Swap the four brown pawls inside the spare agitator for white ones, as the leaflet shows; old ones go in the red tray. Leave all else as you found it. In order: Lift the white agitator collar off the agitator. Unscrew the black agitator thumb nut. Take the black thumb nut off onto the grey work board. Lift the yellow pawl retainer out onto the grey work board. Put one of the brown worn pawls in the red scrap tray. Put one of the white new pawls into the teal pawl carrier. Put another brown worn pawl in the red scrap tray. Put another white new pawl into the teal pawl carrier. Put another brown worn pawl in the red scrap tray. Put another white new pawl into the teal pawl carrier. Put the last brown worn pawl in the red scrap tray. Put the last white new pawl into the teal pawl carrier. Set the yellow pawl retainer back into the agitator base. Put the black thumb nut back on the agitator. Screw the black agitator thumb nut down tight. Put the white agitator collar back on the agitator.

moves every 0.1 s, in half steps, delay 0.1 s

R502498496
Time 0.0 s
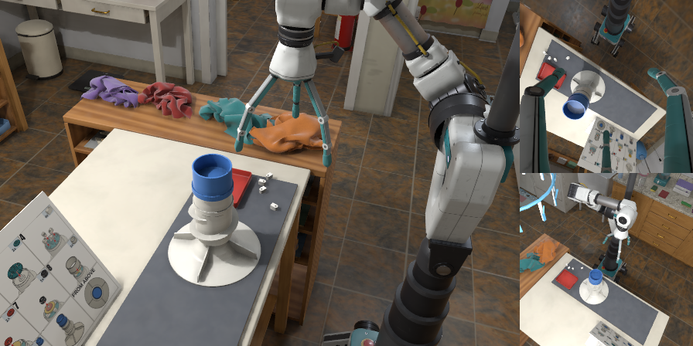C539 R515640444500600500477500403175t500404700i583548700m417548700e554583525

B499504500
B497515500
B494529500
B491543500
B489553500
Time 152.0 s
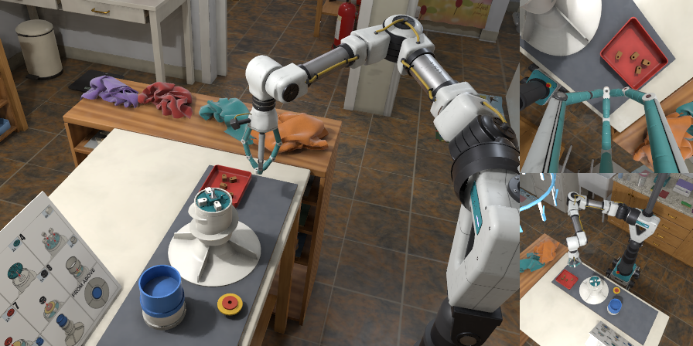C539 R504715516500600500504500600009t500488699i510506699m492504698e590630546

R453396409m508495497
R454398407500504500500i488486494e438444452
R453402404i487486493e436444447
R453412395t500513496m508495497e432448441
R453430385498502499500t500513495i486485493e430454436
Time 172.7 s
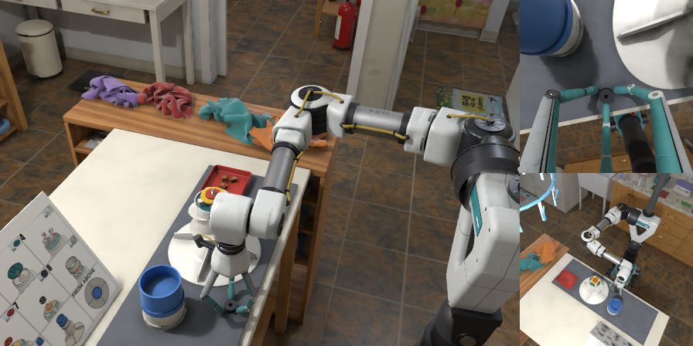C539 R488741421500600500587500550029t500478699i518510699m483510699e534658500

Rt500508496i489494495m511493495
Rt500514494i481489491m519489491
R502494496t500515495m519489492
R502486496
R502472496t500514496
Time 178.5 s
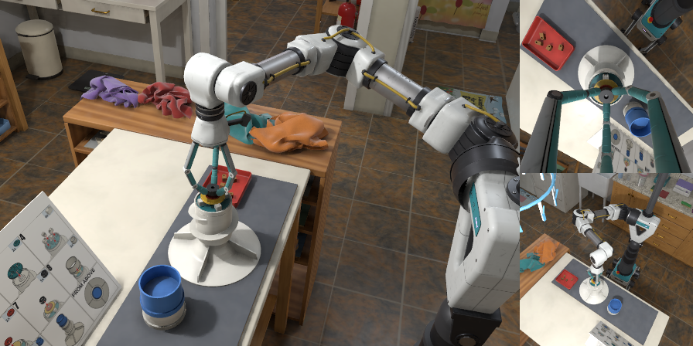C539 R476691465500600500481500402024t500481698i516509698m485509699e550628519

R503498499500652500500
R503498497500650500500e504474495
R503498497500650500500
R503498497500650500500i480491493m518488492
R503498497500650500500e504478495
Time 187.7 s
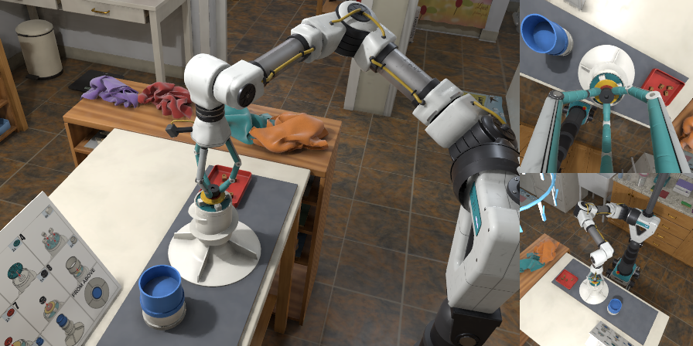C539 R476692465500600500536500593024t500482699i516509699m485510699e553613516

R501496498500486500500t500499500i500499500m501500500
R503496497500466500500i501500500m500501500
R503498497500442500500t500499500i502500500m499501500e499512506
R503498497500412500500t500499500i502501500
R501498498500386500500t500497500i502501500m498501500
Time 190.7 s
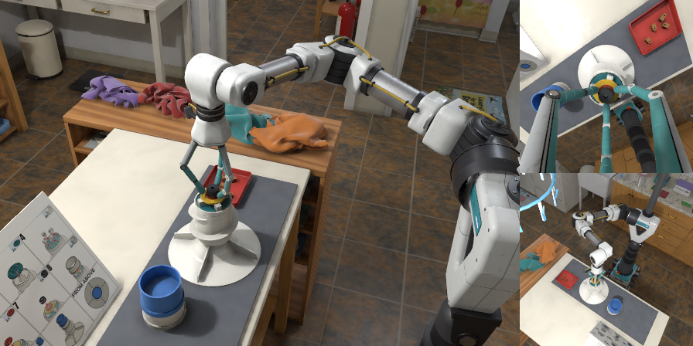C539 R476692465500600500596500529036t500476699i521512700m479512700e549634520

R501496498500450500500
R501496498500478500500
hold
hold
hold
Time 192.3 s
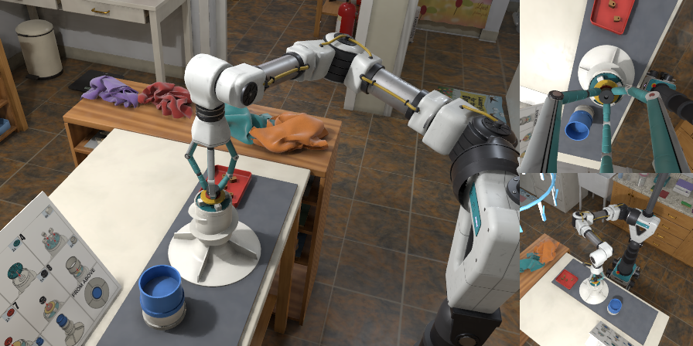C539 R476692465500600500583500445024t500482699i516509699m484510699e549632520

R502496496500648500500i481491493m517488493
R502496496500648500500t500516495i479490492m519487492
R502496496500648500500e506484501
R502496496500648500500m519486492
R503496497500648500500m518486492e505478498
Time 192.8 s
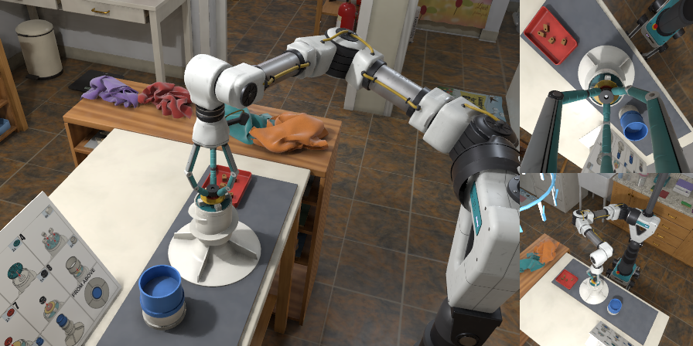C539 R476692465500600500493500400024t500482699i516509699m485510699e550629520

R502496496500646500500
R501496498500646500500
R501496498500646500500e503482497
R503496499500648500500
R503496497502648501500
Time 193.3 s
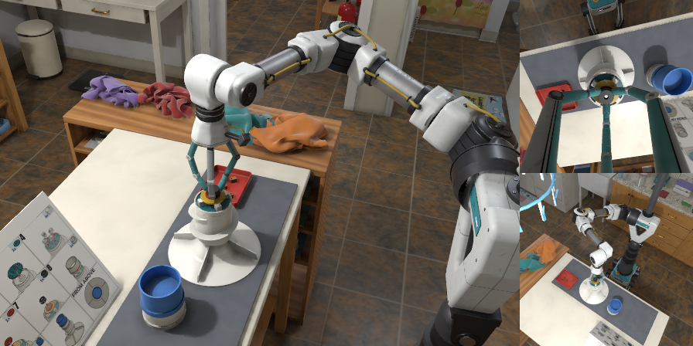C539 R476692465500600500410500457024t500482699i515509699m484509699e551625519

R503496497502648501500e504478495
R503496497500648500500
R503496497500648500500e505474494
R503496499500648500500
R503496497500646500500
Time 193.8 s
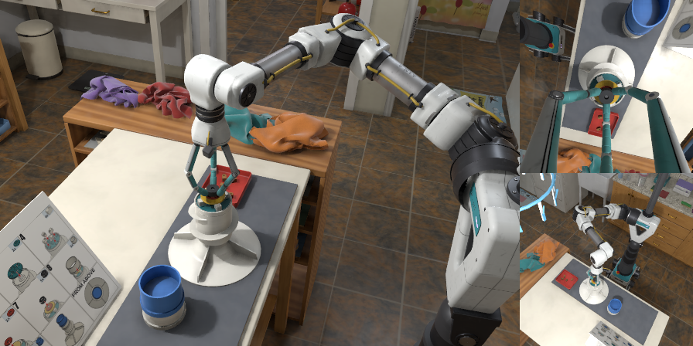C539 R476692465500600500418500558023t500482699i515509699m484510699e552620518

R503496497500646500500e507476494
R503496497500644500500
R503496497502628501500
R503496497502606501500e505480494
R503496497502568501500
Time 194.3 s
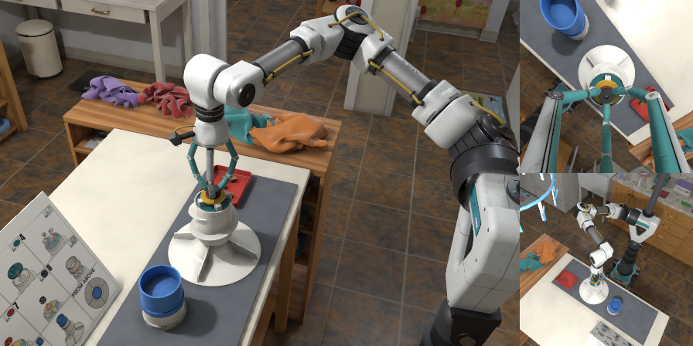C539 R476692465500600500507500600023t500482699i516509699m484509699e553615516

R503496497500536500500
hold
hold
hold
hold
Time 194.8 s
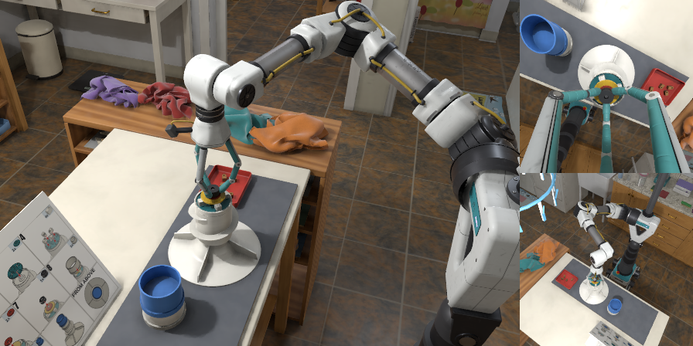C539 R476692465500600500537500593023t500482699i516509699m484509699e553613516

R503496497500490500500t500508498i489495497m509493497
R503496497500476500500t500499500i500500501m500500501
R503496497500452500500i501500500m499500500
R503498497500426500500t500499500i501500500m499501500
R502498496500398500500t500499500i501500499m499501499e496524509
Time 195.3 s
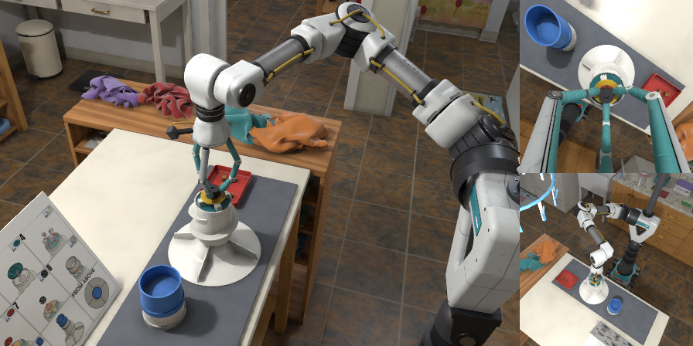C539 R476692465500600500521500598028t500480699i517511700m483510700e553614516

R501498498500374500500t500498499i502500499m498502499
R501498498500362500500t500498500i502500499e496526509
R502498496500356500500i502501500m498501500
R502498496500354500500e495524506
R502498496500352500500t500499500i501501500
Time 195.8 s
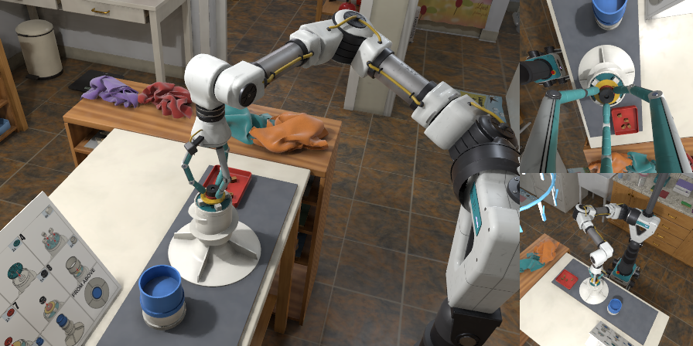C539 R476692465500600500435500576033t500477699i520511699m480512699e552619518

R502498496500352500500m499501501
R501498498500352500500t500499500e497526507
R501498498500354500500
R503498499500354500500
R502496496500354500500e498522505
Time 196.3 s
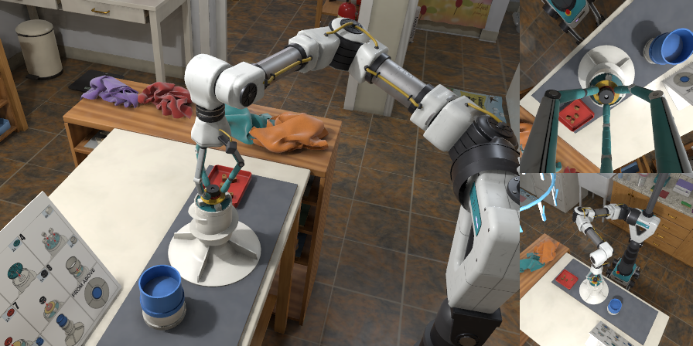C539 R476692465500600500402500481036t500476699i521512699m479513700e551624519

R502498496500352500500
R502498496502352501500e497518503
R502498496502352501500
R501498498502354501500
R503498499500354500500e497518503
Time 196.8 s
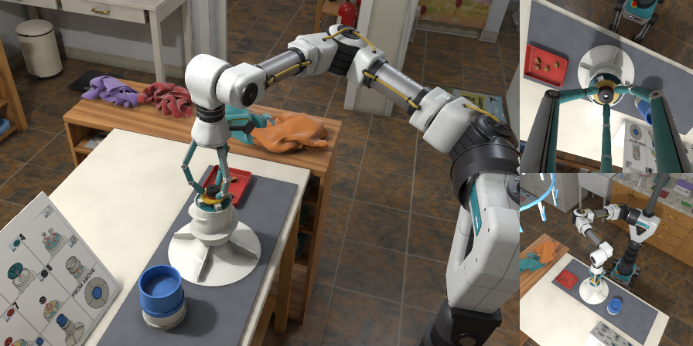C539 R476692465500600500468500405036t500476699i521512699m479513700e550628520

R502496496500354500500
R503498497500352500500
R502498496502352501500e494516499
R501498498502352501500
R502496496502354501500
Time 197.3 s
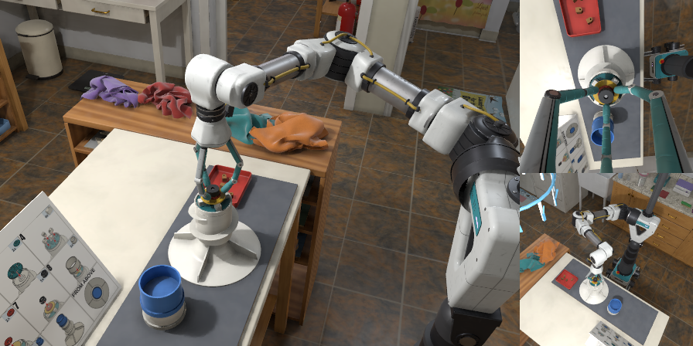C539 R476692465500600500567500426036t500476699i521512699m479513700e549632520

R503498497500354500500e496514500
R503498497500354500500
R501498498500356500500
R501496498500370500500
R502498496502394501500e499510502
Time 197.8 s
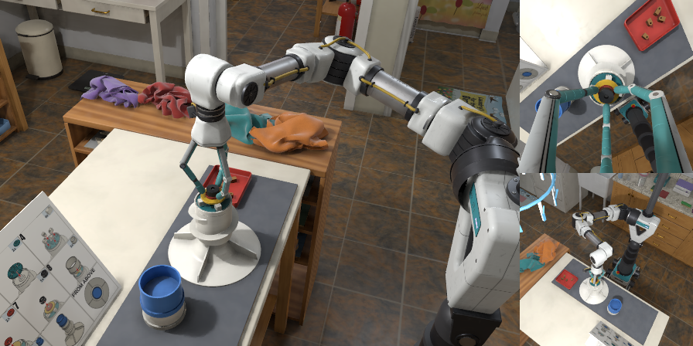C539 R476692465500600500598500521036t500476699i521512699m479513700e549635520

R502496496502432501500
hold
R503498497500488500500
hold
hold
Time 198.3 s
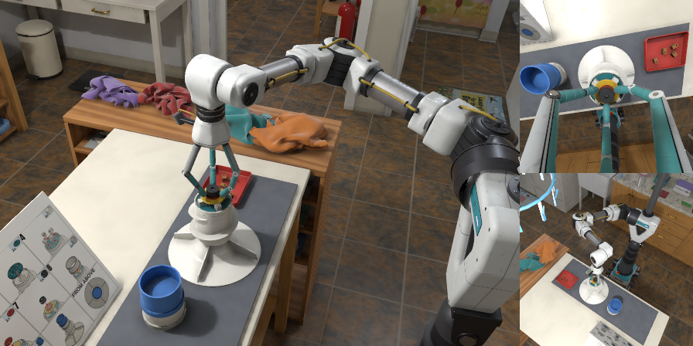C539 R476692465500600500583500556036t500476699i521512699m479513700e548636520

hold
R502498496500508500500t500505500i496498500m505497500
R501498498500522500500t500510500i491495500m509494500
R501498498500546500500t500503499i495497499m505497498
R501498498500572500500t500508497i489493496m511493495
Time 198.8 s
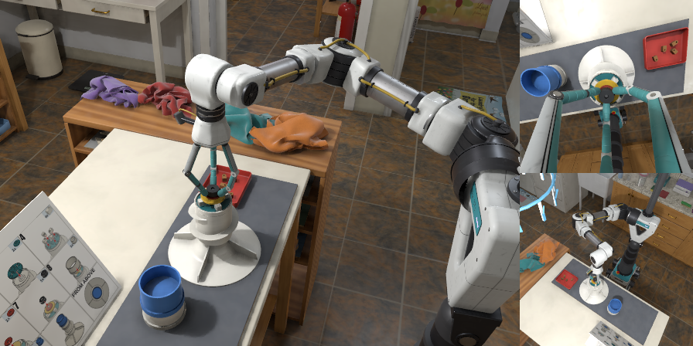C539 R476692465500600500586500550026t500481700i517510700m484510700e548636520

R502498496500602500500t500514495i481490492m518489492e504492500
R502498496500626500500t500515495i480490492m519488492
R503496497500640500500m518488493
R503496497500644500500
R503496499500646500500e503482499
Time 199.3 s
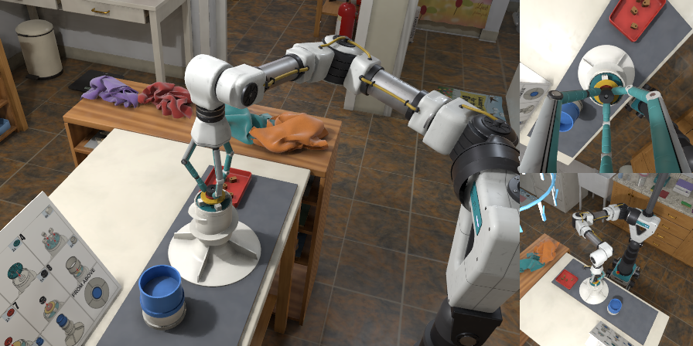C539 R476692465500600500596500474024t500482698i516509699m485509699e549634520

R503496497500646500500m518489493
R503496497500648500500
R502496496500648500500e504484500
R502496496500648500500
R503496497500648500500e502478496
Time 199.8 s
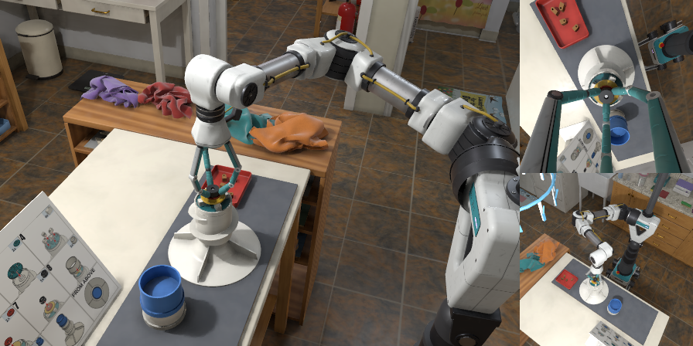C539 R476692465500600500525500403024t500482698i516509699m484509699e550631520

R503496497500646500500
R503496497500646500500
R503496497500646500500e502482496
R502496496500648500500
R502496496500648500500
